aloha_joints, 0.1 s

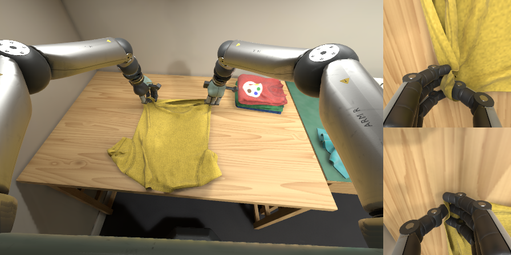R joints 96 6 -123 51 -51 18 -37, 745 -68 33, 24 15 -96, -97 0 -24, 0, tips 0 -6 143, 23 2 144, 0 11 148, -23 3 144. L joints 97 24 -123 57 -50 19 114, 743 230 32, 24 -14 -96, -92 29 -27, 0, tips 0 4 142, 23 -3 144, 0 -12 147, -23 -3 144. Torso joints 660. Base. Head 2 52. Camera 132 3 599, 61 2 -79, 4 -100 0
[1.691, 0.411, -2.143, 0.995, -0.880, 0.329, 1.983, 0.00, 0.000, 0.004, 0.142, 0.023, -0.003, 0.144, 0.000, -0.012, 0.147, -0.023, -0.003, 0.144, 1.669, 0.102, -2.139, 0.885, -0.887, 0.322, -0.645, 0.00, 0.000, -0.006, 0.143, 0.023, 0.002, 0.144, 0.000, 0.011, 0.148, -0.023, 0.003, 0.144, 0.660, 0.000, 0.000, 0.000, 0.036, 0.907]

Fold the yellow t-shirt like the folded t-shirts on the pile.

[1.688, 0.403, -2.145, 0.983, -0.881, 0.330, 1.982, 0.00, 0.000, 0.008, 0.144, 0.023, -0.009, 0.146, 0.000, -0.008, 0.146, -0.023, -0.009, 0.146, 1.667, 0.090, -2.145, 0.870, -0.894, 0.326, -0.645, 0.00, 0.000, -0.008, 0.143, 0.023, 0.008, 0.146, 0.000, 0.008, 0.146, -0.023, 0.009, 0.146, 0.660, 0.000, 0.000, 0.000, 0.036, 0.907]
